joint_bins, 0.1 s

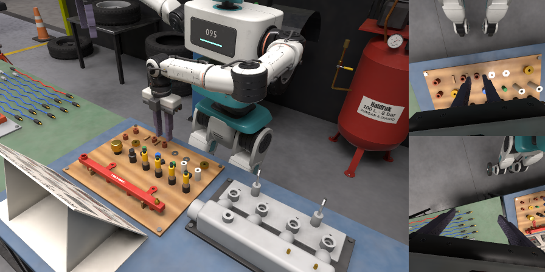R joints 163 75 -134 97 -70 115 -145, 350 -460 307, 0 0 -100, 26 97 0, 128. L joints 92 15 -98 103 90 -83 96, 383 5 53, 0 0 -100, -14 99 0, 34. Torso joints 389. Base. Camera 897 636 651, -61 -53 -60, -67 74 4

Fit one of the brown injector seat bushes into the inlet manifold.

128 128 128 128 128 128 128 255 127 128 127 127 127 129 128 68 128 128 128 128
